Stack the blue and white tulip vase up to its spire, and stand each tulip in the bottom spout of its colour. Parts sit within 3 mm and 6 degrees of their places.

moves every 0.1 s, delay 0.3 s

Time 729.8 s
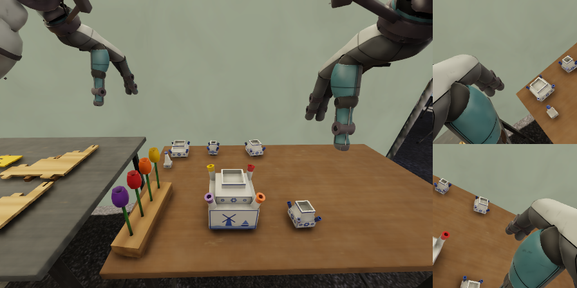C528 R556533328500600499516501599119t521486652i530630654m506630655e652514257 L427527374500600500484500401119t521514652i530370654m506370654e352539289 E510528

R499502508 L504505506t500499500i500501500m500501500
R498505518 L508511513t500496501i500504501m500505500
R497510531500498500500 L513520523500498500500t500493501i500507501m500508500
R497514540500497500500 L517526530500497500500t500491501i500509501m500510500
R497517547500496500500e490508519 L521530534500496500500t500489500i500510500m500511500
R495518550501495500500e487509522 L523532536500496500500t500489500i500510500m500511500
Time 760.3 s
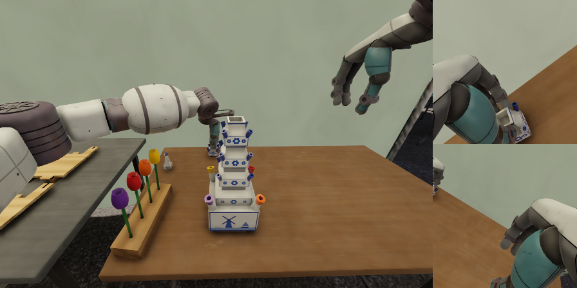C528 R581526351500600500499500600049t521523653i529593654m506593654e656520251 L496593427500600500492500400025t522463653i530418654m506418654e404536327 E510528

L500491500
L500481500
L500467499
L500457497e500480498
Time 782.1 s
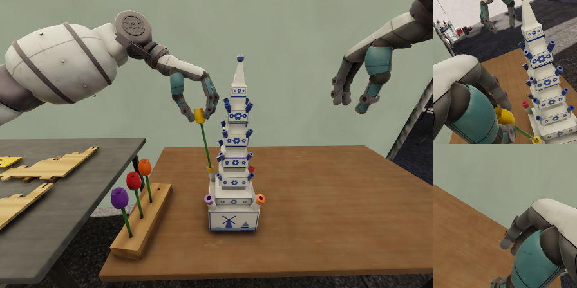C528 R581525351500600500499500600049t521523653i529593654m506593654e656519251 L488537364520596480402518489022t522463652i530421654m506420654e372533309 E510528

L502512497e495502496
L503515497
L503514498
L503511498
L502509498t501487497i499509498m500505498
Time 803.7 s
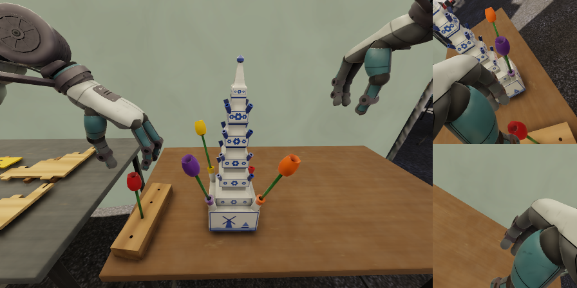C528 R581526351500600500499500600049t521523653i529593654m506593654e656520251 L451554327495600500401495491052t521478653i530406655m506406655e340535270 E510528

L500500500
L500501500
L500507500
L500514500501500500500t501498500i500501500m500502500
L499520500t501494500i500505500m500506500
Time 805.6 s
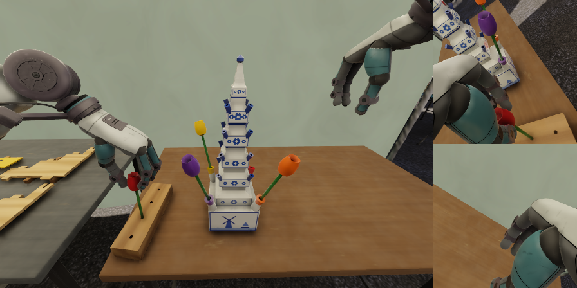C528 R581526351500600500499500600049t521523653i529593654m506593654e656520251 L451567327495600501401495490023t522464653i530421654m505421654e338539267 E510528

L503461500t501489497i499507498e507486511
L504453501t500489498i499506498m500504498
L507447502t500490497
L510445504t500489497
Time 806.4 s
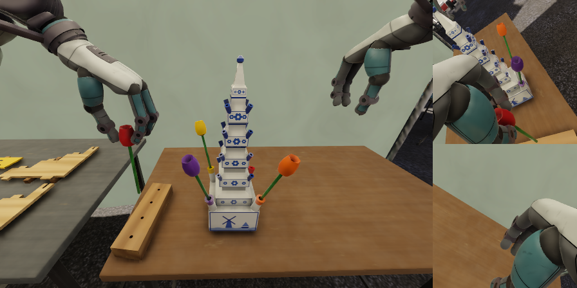C528 R581526351500600500499500600049t521523653i529593654m506593654e656520251 L454534328495600501401495491023t522464653i530421654m506421655e345530277 E510528

L534469523498503502500
L538480526498503502500
L542490529497503502500
L546497531497503502500t501485496i499509498m501506498
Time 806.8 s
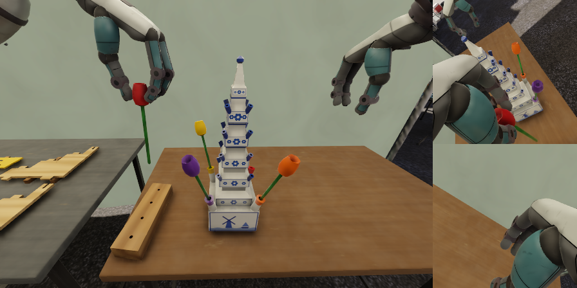C528 R581526351500600500499500600049t521523653i529593654m506593654e656519251 L463516333493600498400493494022t522464653i530421654m505421654e357519292 E510528

L549498532497503501500t501486496e549487532
L551496530498504501500i499508498e551486529
L552492528498504501500t501487497e555485527
L552491526498504502500t501488497m500505498e558483524
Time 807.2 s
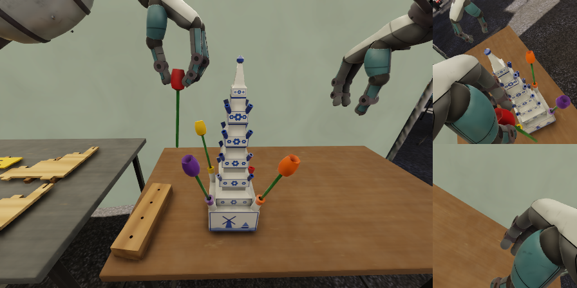C528 R581526351500600500499500600049t521523653i529593654m506593654e656519251 L482510347490599493401490499022t522464653i530421654m505421655e375513307 E510528

L553488524497503502500e561484521
L553486521498503501500i500507498e561483517
L553484519498503501500t501489497e565483514
L552484518498503502500e567482509
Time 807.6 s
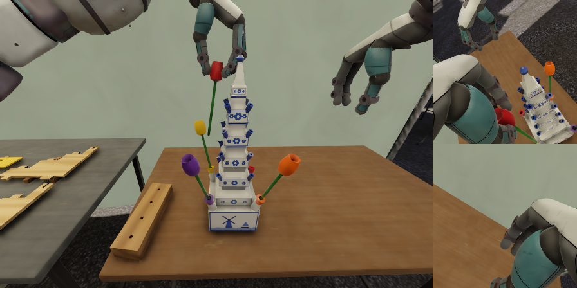C528 R581526351500600500499500600049t521523653i529593654m506593654e656519251 L503507358487599489401488505023t522464653i530421655m505421655e398506319 E510528

L549491514498503502500e562487506
L544501511498503501500e552492504
L535515507499503501500t501487497i499508498
L525528503499503501500
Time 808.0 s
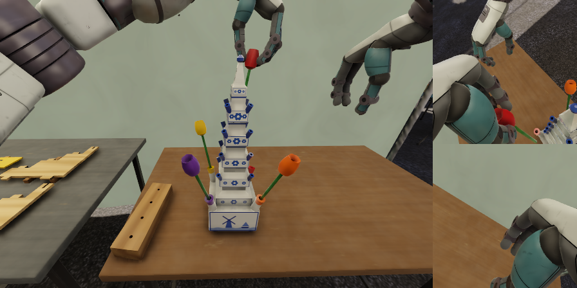C528 R581526351500600500499500600049t521523653i529593654m506593654e656519251 L524500366484598485402486510023t522464653i530421654m505421655e425499325 E510528

L514543498498502501500t501489498i499506498
L505552495497502501500t500492498i500505498m501504499e488529509
L498552493498502500500t500491498e480527508
L495544493499502500500t500490497i500506498
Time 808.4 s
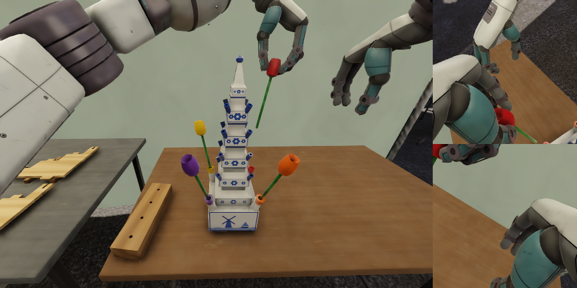C528 R581526351500600500499500600049t521523653i529593654m506593654e656519251 L538508368482597482402484515023t522464653i530421655m505421655e442500327 E510528

L494532493t501487497i499508498m500505498
L496523495t501486497
L498511497i499509498m500506498
Lt501490498i500506499m501504499
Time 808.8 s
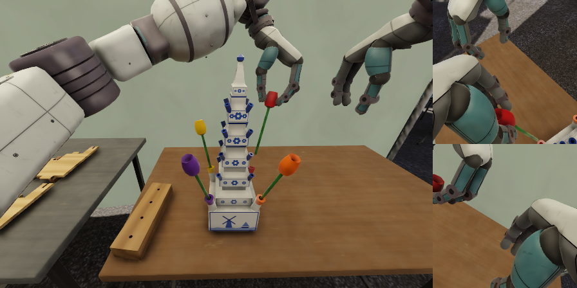C528 R581526351500600500499500600049t521523653i529593654m506593654e656519250 L538526366480596481403484518023t521465653i530421654m506421655e436511330 E510528

L500500500t500491498
Lt500492498
Lt500493498i500505498
L499503501t500494498m500504498
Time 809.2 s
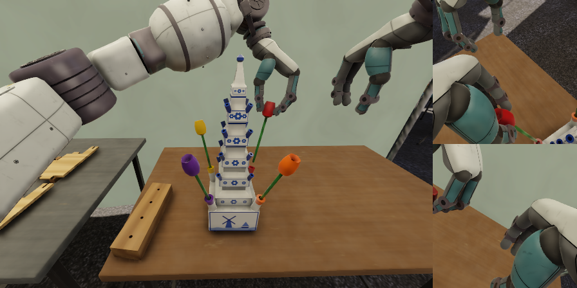C528 R581526351500600500499500600049t521523653i529593654m506593654e656519251 L536532364480596481403484518023t522464653i530421655m506421655e432515331 E510528

L499507501i499503499m500503499
L498510500t500492498i499504499
L498511499t501489498i499505499m500504499
L498510498t501488497i500507498e494504500
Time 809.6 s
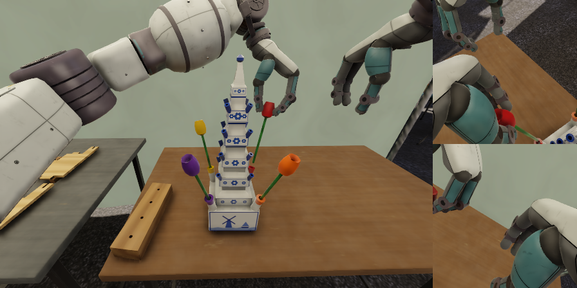C528 R581526351500600500499500600049t521523653i529593654m506593654e656519251 L536533365480596481403484518024t521465653i530421654m506421655e432515331 E510528

L499507498e496502500
L499503499t501490498m501505498e498499500
hold
hold
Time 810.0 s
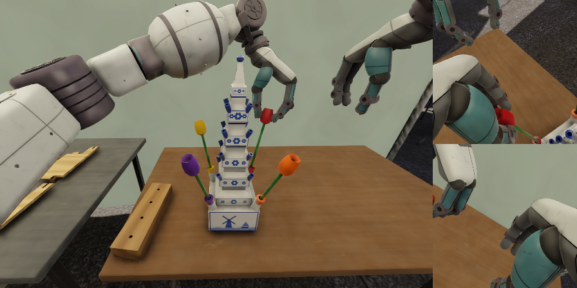C528 R581526351500600500499500600049t521523653i529593654m506593654e656519251 L536537364480596481403484518023t522464653i530421654m505421655e430517331 E510528

Lt500490498i499506499
hold
L499504499
L498510498t500491498i500505499m500504499
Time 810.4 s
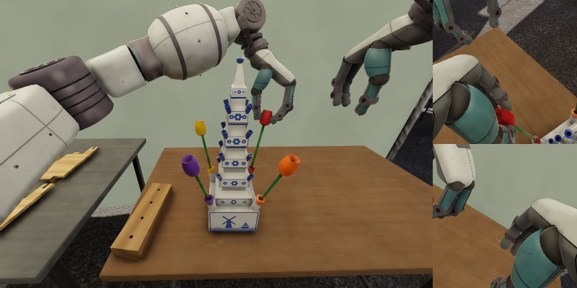C528 R581526351500600500499500600049t521523653i529593654m506593654e656520251 L535538364480596481403484518023t522465653i530421654m506421655e430518332 E510528

L497514498t500492498m500503499
L497513498i500504498
L498511498t500493498
L499509498t500494499i500503499
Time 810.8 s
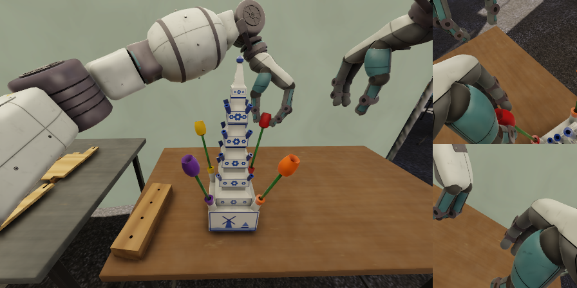C528 R581526351500600500499500600049t521523653i529593654m506593654e656520251 L535541364480596481403484518023t521465653i530421655m506421655e429519332 E510528

L499506499t500498499i500501500m500501499
L499504500t500501500i500500501m500499500
Li500499500
Lt500501500i500499500m500499500
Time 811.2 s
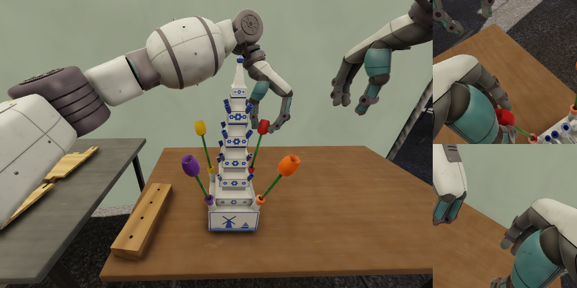C528 R581526351500600500499500600049t521523653i529593654m506593654e656520251 L534545363480596481403484518024t521465653i530421654m506421655e427522332 E510528

L500500499i500499500m500499500
Lt500503500i500497500m500497500
Lt500502500m500496500
Lt500503500i500496500m500495500
L500499501t500505500i500494500m500494500
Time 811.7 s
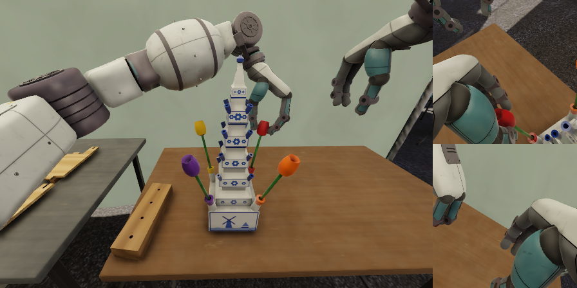C528 R581526351500600500499500600049t521523653i529593654m506593654e656520251 L534546363480596481403484518027t521467653i530419655m506420655e426523332 E510528

L501494502t500508500i500492500m500492500
L503486503t500510500i500490500m500490500e506490499
L505477503t500511500i500489500m500489500e510485499
L507469504t500512500i500489500m500489500e515481498
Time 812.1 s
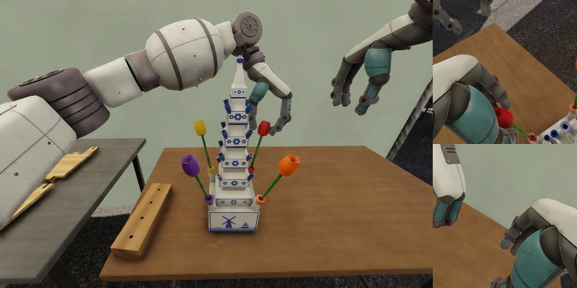C528 R581526351500600500499500600049t521523653i529593654m506593654e656520251 L534546363480596481403484518036t521470653i530415655m505414655e426523332 E510528

L511464497t500512500i500489500m500489500e518480498
L516461486500500500500t500510500i500490500m500490500e516478496
L518462476e513477495
L518465471
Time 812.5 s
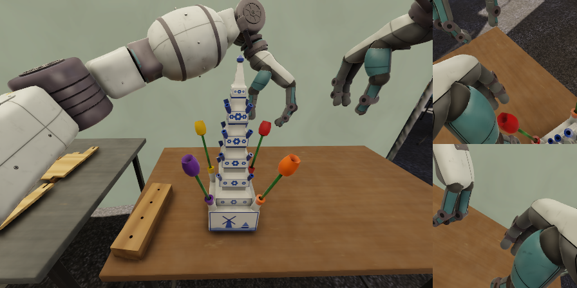C528 R581526351500600500499500600049t521523653i529593654m506593654e656520251 L535539364481596480403484518057t521481653i530403655m505403655e430517331 E510528

L515473474
L511484479
L506492488
L502497495
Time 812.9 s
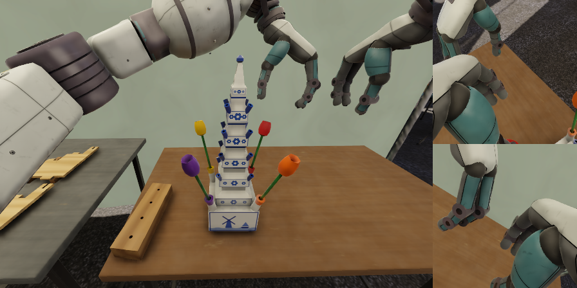C528 R581526351500600500499500600049t521523653i529593654m506593654e656519251 L542522356481596481403484518080t521492653i530392655m505392655e436508330 E510528

hold
hold
hold
hold
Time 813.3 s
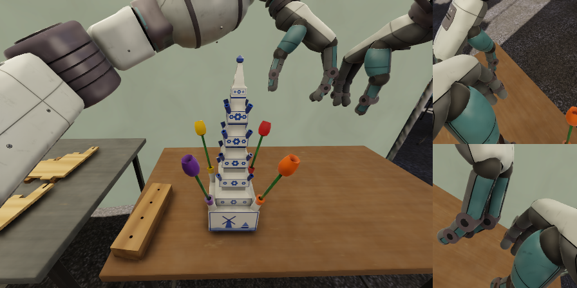C528 R581526351500600500499500600049t521523653i529593654m506593654e656520251 L546517350480596481403484518080t521492653i530392655m505391655e438506329 E510528

hold
hold
hold
hold
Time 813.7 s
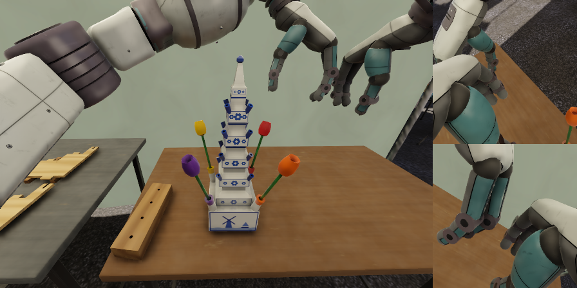C528 R581526351500600500499500600049t521523653i529593654m506593654e656520251 L546517350481596480403484518080t521492653i530392655m505391655e438506329 E510528

hold
hold
hold
hold
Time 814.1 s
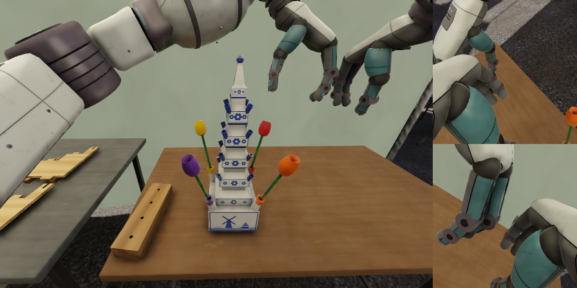C528 R581526351500600500499500600049t521523653i529593654m506593654e656520251 L546517350481596480403484518080t521492653i530392655m505391655e438506329 E510528

done
